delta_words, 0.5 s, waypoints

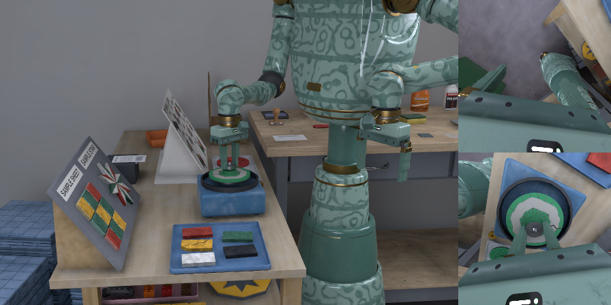R -4 484 1472, 0 100 -1, -75 -1 -67, 33. L 358 402 1161, 0 100 0, -58 0 81, 110. Base. Camera 622, 0 29 96, 100 1 0

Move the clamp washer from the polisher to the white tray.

R right 3 up 42 away 19 cw 5 close 10 L right 0 B500500500
